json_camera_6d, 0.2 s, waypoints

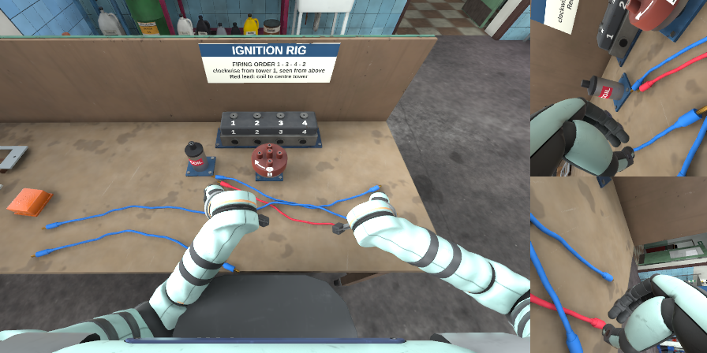R 304 103 556, 49 55 68, 32 -84 45, 10, tips 13 31 102, 17 51 104, 3 56 104. L -136 85 537, -38 57 73, 30 82 -49, 8, tips 14 -32 101, 17 -50 103, 4 -55 103. Base. Head 0 52. Camera 586, 0 -54 -84
{"right": {"position": [0.304, 0.103, 0.556], "rotation": [-0.813, 0.001, 0.582, 0.319, -0.836, 0.447], "gripper": 0.010, "thumb": [0.013, 0.031, 0.102], "index": [0.017, 0.051, 0.104], "middle": [0.003, 0.056, 0.104]}, "left": {"position": [-0.136, 0.085, 0.537], "rotation": [0.874, -0.035, 0.485, 0.303, 0.819, -0.487], "gripper": 0.008, "thumb": [0.014, -0.032, 0.101], "index": [0.017, -0.050, 0.103], "middle": [0.004, -0.055, 0.103]}, "base": [0.000, 0.000, 0.000], "head": [0.001, 0.902]}

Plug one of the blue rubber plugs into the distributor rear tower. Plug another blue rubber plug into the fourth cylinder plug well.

{"right": {"position": [0.310, 0.120, 0.556], "rotation": [-0.719, 0.002, 0.695, 0.384, -0.832, 0.400], "gripper": 0.027, "thumb": [0.013, 0.020, 0.104], "index": [0.018, 0.060, 0.105], "middle": [0.003, 0.060, 0.106]}, "left": {"position": [-0.144, 0.112, 0.541], "rotation": [0.779, -0.038, 0.626, 0.390, 0.811, -0.436], "gripper": 0.027, "thumb": [0.013, -0.019, 0.104], "index": [0.018, -0.059, 0.105], "middle": [0.004, -0.059, 0.106]}, "base": [0.000, 0.000, 0.000], "head": [-0.002, 0.900]}
